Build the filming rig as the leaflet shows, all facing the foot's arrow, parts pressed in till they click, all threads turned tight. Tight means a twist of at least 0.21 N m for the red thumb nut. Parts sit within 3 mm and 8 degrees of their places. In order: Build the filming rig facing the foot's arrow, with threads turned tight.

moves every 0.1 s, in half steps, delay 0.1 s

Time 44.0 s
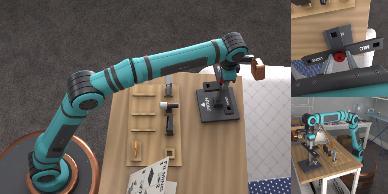C559 R575825456501600499485501599040

R498498498500376500500
R498498498500378500500
R498496498500378502500
R498496498500378502500
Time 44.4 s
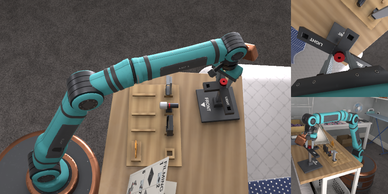C559 R575825456501600499419501558040

R500496498500376502500
R500498498500378502500
R498496498500384500500
R498498498500422500500
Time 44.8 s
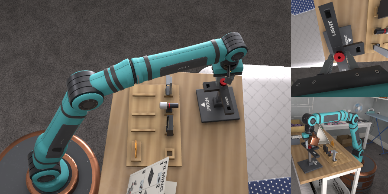C559 R575825456501600499401501483040

R498496498500462500500
hold
R498498498500500502460
hold
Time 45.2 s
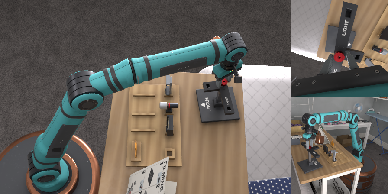C559 R575825456501600500414501450040

hold
hold
hold
hold
R498498498500544500500
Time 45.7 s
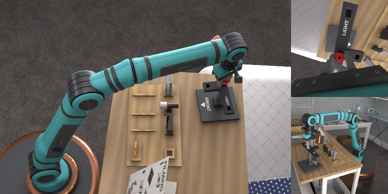C559 R575825456501600500413500450031

R498498498500588500500
R498498498500618498500
R498500498502624498500
R498500498502624498500
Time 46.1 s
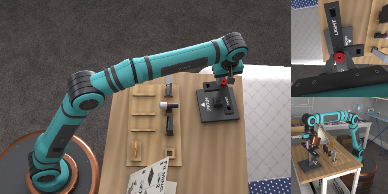C559 R575825456500600500400500492031

R498500498500622498500
R498500498500622498500
R498500498500622498500
R498500498500624498500
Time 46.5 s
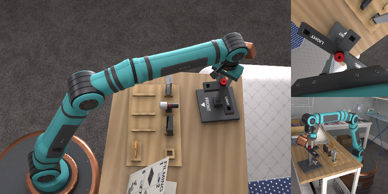C559 R575825456500600500424500566031

R498500498500624498500
R498500498500624498500
R498500498500622498500
R498500498500622500500
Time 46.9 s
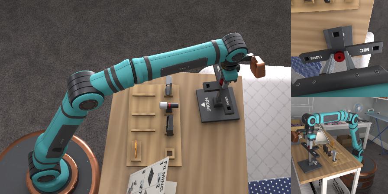C559 R575825456501600500494500600031

R498500498500622500500
R498500498500624500500
R498500498500624500500
R498500498500622500500
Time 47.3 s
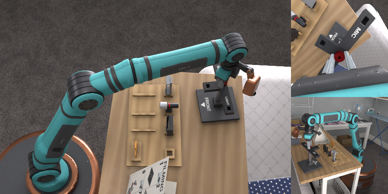C559 R575825456501600500567499574031

R498500498500622500500
R498500498500622500500
R498500498500624500500
R498500498500624500500
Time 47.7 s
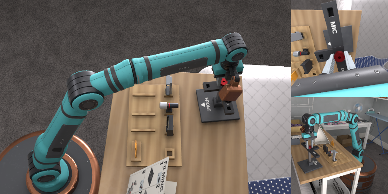C559 R575825456501600500600499504031

R498500498500624500500
R498500498500622498500
R498500498500616498500
R498500498500578500500
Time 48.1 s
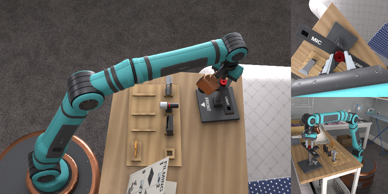C559 R575825456500600500573500431031

R498500498500530500510
R498500498500466500500
R498500498500414500500
R498496498500386500500
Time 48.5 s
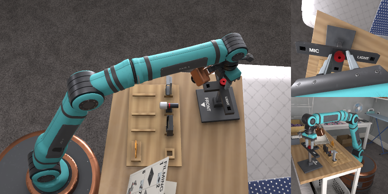C559 R575825456501600500552500414041

R498496498500378500500
R498494498500376500500
R498496498500376500500
R498496498500376498500
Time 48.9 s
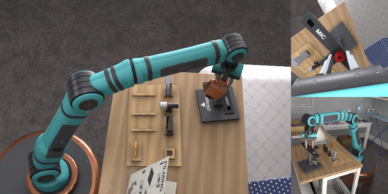C559 R575825456500600500596500474041

R498498498500378498500
R498496498500378498500
R498496498498378500500
R498496500498378500500
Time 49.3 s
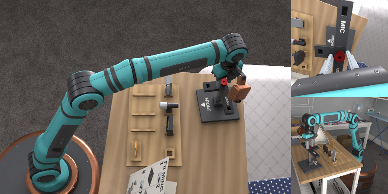C559 R575825456501600500586499550041

R498498500500376500500
R498498498500376500500
R497498496500378500500
R498496498500378500500
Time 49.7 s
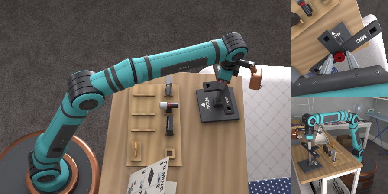C559 R575825456500600500524500597041

R498496498500378500500
R498496498500378500500
R498498498500378500500
R498498498500376500500
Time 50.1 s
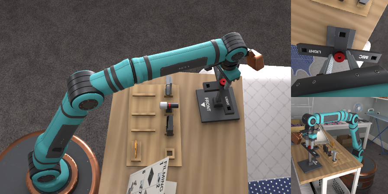C559 R575825456501600499448501585041

R500498498500376502500
R500496498500378502500
R500496498500378502500
R498496498500378500500
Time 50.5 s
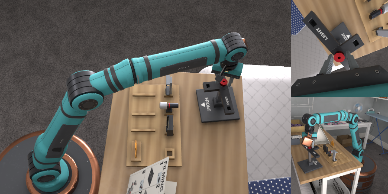C559 R575825456501600499403501523041

R498496498500384500500
R498498498500422502500
R498498498500464502500
hold
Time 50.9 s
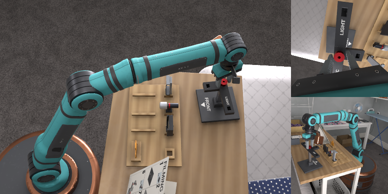C559 R575825456501600500411501454041

R498496498500500500460
hold
hold
hold
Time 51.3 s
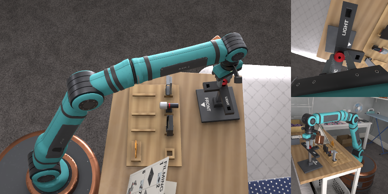C559 R575825456501600500413500450031

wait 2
R498498498500544500500
R498498498500588500500
R498500498500618500500
R498500498502622498500
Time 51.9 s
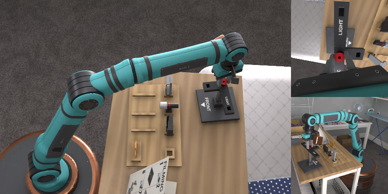C559 R575825456500600500404500473030

R498500498502622498500
R498500498500622498500
R498502498500624498500
R498502498500624498500
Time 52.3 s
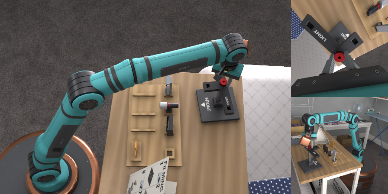C559 R575825456500600500413500550030

R498502498500624498500
R498502498500622498500
R498502498500622498500
R498502498500622500500
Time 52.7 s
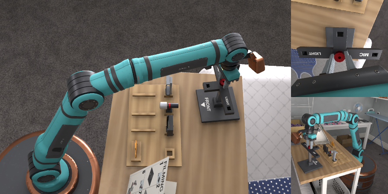C559 R575825456501600500475500597030

R498502498500624500500
R498502498500624500500
R498502498500624500500
R498502498500622500500
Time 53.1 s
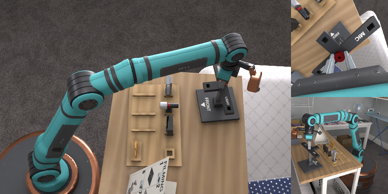C559 R575825456501600500552500586030

R498502498500622500500
R498502498500622500500
R498502498500624500500
R498502498500624500500
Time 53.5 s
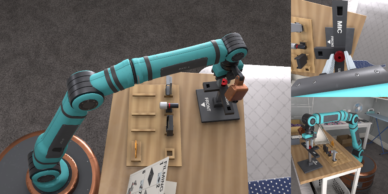C559 R575825456501600500597499523030

R498502498500622500500
R498502498500622498500
R498502498500622498500
R498502498500616500500
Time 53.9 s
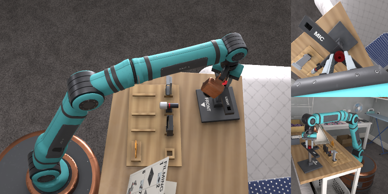C559 R575825456501600500585499447030

R498502498502580500500
R498500498500530500510
R498500498500466500500
R498500498500414500500
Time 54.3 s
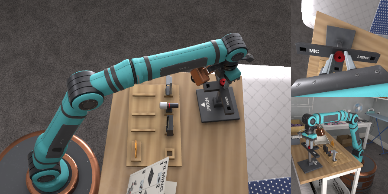C559 R575825456501600500545499411030

R497496496500386500500
R498494498500376500500
R498496498500376500500
R498496500500376500500
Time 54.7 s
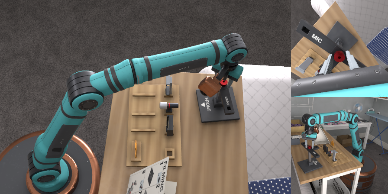C559 R575825456501600500589499455040

R498496498500378500500
R498496498498378500500
R498498498500376498500
R498498500500376498500
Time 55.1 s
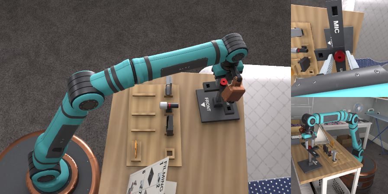C559 R575825456500600500595500532040

R498496498500378500500
R498496498500378500500
R498498498500378500500
R498498498500376500500
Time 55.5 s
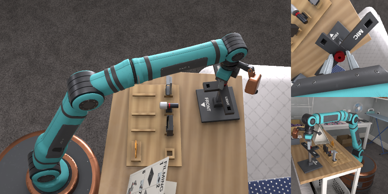C559 R575825456500600500543500590040

R498496498500376500500
R498496498500378500500
R498496498500378500500
R498498498500378500500
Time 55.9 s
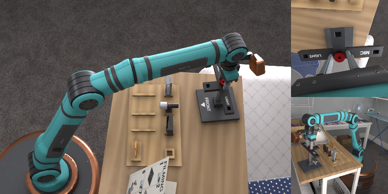C559 R575825456500600499466501594040

R498498498500376500500
R498498498500376500500
R498496498500378502500
R498496498500378502500
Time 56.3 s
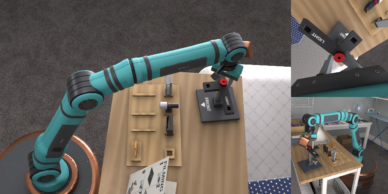C559 R575825456501600499409501541040

R500498498500378502500
R500498498500384500500
R498498498500422500500
R498496498500462500500
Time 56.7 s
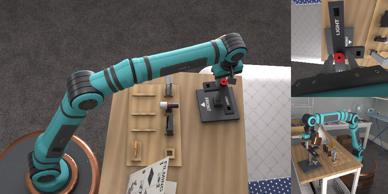C559 R575825456501600500406501465040

hold
R498498498500500502460
R498498498
hold
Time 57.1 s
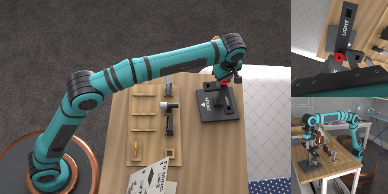C559 R575825456501600500414501450032

hold
hold
hold
R498498498500544500500
R498498498500588500500
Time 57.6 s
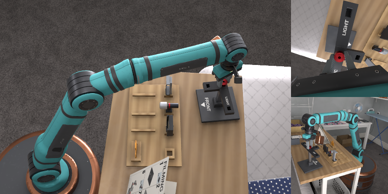C559 R575825456501600500413501451030

R498500498500618500500
R498500498500624500500
R498500498500624498500
R498500498500624498500
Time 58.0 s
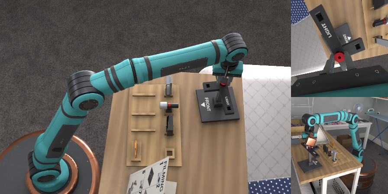C559 R575825456500600500402500522030

R498500498500624498500
R498500498502624498500
R498500498500624498500
R498500498500624498500
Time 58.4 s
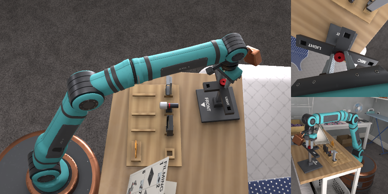C559 R575825456501600500447500585030

R498500498500624500500
R498500498500624500500
R498500498500624500500
R498500498500624498500
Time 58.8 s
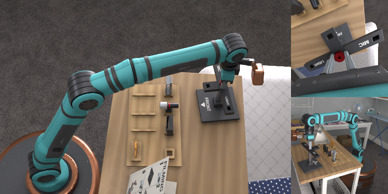C559 R575825456500600500523500597030

R498500498500624498500
R498500498500624498500
R498500498500624500500
R498500498502624500500
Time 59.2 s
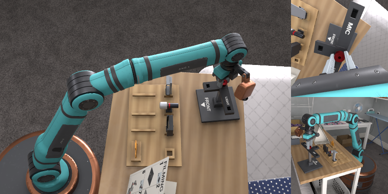C559 R575825456501600500586500552030

R498500498502624500500
R498500498500624498500
R498500498500626500500
R498500498500626500500
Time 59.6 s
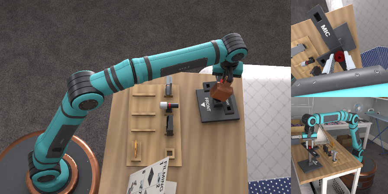C559 R575825456501600500597499475030

R498500498500624500500
R498500498500616498500
R498500498500580498500
R498500498500532500510
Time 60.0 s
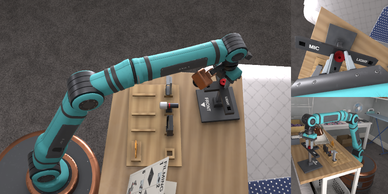C559 R575826456501600500553499415030

R498500498500466500500
R498500498500416500500
R498496498500386500500
R498496498500378500500
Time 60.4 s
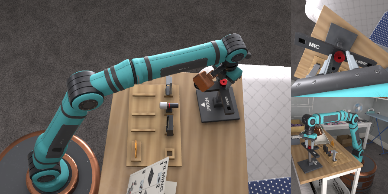C559 R575826456501600500572500431040

R498496498498376500500
R498496498498376498500
R498496498500378500500
R498496498500378500500
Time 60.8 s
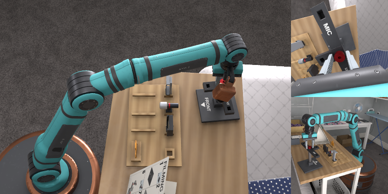C559 R575826456501600500600499503040

R498496498500378500500
R498496500500376498500
R498496498500376500500
R498498498500378500500
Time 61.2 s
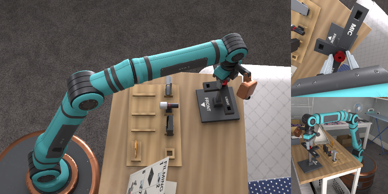C559 R575826456501600500568500574040

R498498498500378500500
R498498498500378500500
R498496498500378500500
R498496498500378500500
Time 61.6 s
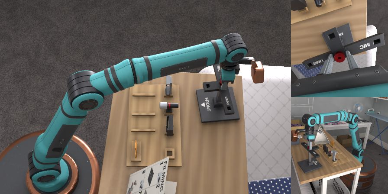C559 R575826456500600499495501600040

R498496498500376500500
R498496498500376500500
R500498498500378500500
R500498498500378502500
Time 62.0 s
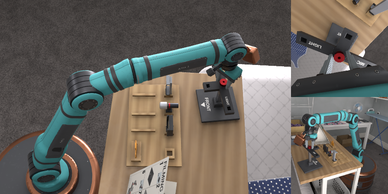C559 R575825456501600499425501566040

R498498498500378502500
R498498498500378502500
R498496498500378500500
R498496498500384500500
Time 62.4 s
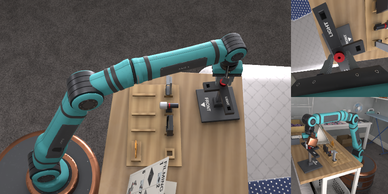C559 R575826456501600499400501493040

R498496498500420502500
R498498498500462502500
hold
R498498498500500500460
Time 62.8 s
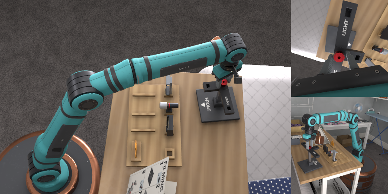C559 R575826456501600500413500450040

hold
hold
hold
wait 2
R498498498500546500500
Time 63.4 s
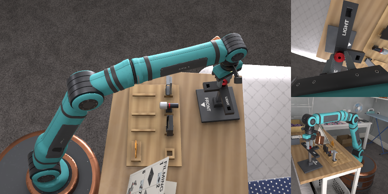C559 R575826456501600500413500450030

R498498498500590500500
R498498498502618500500
R498498498502622498500
R498500498500624498500
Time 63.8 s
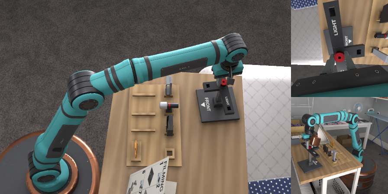C559 R575826456500600500400500492030

R498500498500624498500
R498500498500624498500
R498500498500624498500
R498500498500626498500
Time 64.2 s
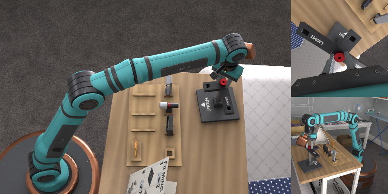C559 R575826456500600500424500565030

R498500498500626498500
R498500498500626498500
R498500498500624498500
R498500498500624498500
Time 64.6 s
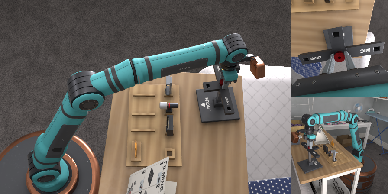C559 R575826456500600500494500600030

R498500498500624498500
R498500498500624498500
R498500498500624500500
R498500498500624500500
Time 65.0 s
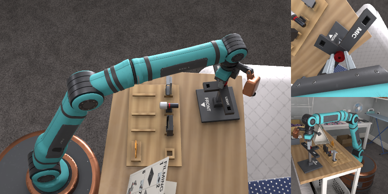C559 R575826456501600500567499574030

R498500498500626500500
R498500498500626500500
R498500498500624500500
R498500498500624500500
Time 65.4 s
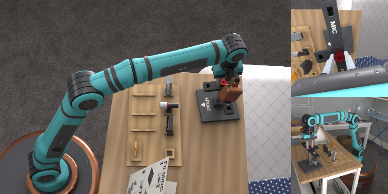C559 R575826456501600500600499504030

R498500498500624498500
R498500498500626498500
R498500498500618498500
R498500498500580500500
